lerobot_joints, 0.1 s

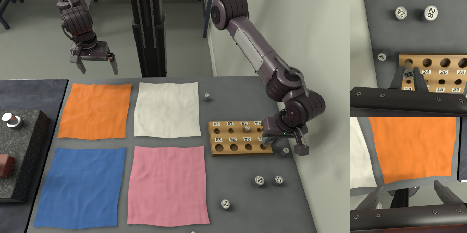R joints -18 -2 -12 122 -21 -107 31, 340 -121 1023, 0 0 -100, 0 -100 0, 110. L joints 34 16 22 51 2 -89 -29, 570 482 980, 0 -1 -100, 0 -100 1, 21. Torso joints 945. Base. Camera 859 180 1626, -49 -2 -87, -5 100 1
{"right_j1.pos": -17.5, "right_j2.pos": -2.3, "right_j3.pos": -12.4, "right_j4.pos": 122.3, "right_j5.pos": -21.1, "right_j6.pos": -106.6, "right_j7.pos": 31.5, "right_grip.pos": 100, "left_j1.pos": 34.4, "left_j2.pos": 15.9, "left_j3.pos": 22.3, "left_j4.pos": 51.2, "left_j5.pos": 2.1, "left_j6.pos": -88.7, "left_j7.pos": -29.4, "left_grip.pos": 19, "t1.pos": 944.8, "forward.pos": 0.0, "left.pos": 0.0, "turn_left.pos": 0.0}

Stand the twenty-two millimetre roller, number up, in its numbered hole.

{"right_j1.pos": -17.6, "right_j2.pos": -2.3, "right_j3.pos": -12.4, "right_j4.pos": 122.4, "right_j5.pos": -21.1, "right_j6.pos": -106.6, "right_j7.pos": 31.5, "right_grip.pos": 100, "left_j1.pos": 34.8, "left_j2.pos": 16.0, "left_j3.pos": 22.3, "left_j4.pos": 49.3, "left_j5.pos": 2.0, "left_j6.pos": -87.0, "left_j7.pos": -29.3, "left_grip.pos": 8, "t1.pos": 944.9, "forward.pos": 0.0, "left.pos": 0.0, "turn_left.pos": 0.0}
